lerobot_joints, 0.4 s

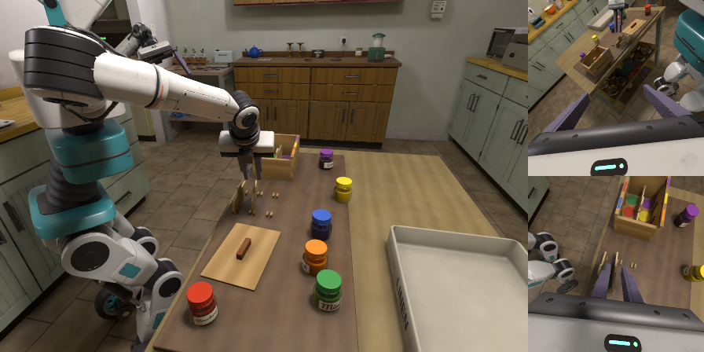R joints 37 114 -56 118 -53 45 -53, 361 -416 118, 36 37 -86, 72 -70 0, 25. L joints 58 61 -27 109 -62 87 -52, 421 181 297, 9 -76 -65, -97 7 -22, 128. Torso joints 311. Base. Camera -61 -994 503, 55 69 -48, 77 -63 -2
{"right_j1.pos": 37.3, "right_j2.pos": 114.4, "right_j3.pos": -56.0, "right_j4.pos": 118.1, "right_j5.pos": -53.0, "right_j6.pos": 45.3, "right_j7.pos": -53.2, "right_grip.pos": 19, "left_j1.pos": 58.1, "left_j2.pos": 61.2, "left_j3.pos": -27.4, "left_j4.pos": 108.9, "left_j5.pos": -62.0, "left_j6.pos": 87.3, "left_j7.pos": -51.8, "left_grip.pos": 100, "t1.pos": 311.4, "forward.pos": 0.0, "left.pos": 0.0, "turn_left.pos": 0.0}

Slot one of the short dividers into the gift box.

{"right_j1.pos": 36.2, "right_j2.pos": 113.2, "right_j3.pos": -56.2, "right_j4.pos": 117.9, "right_j5.pos": -54.4, "right_j6.pos": 44.1, "right_j7.pos": -52.5, "right_grip.pos": 19, "left_j1.pos": 58.2, "left_j2.pos": 61.2, "left_j3.pos": -27.5, "left_j4.pos": 108.8, "left_j5.pos": -62.0, "left_j6.pos": 87.4, "left_j7.pos": -51.8, "left_grip.pos": 100, "t1.pos": 311.3, "forward.pos": -0.1, "left.pos": 0.0, "turn_left.pos": 0.0}
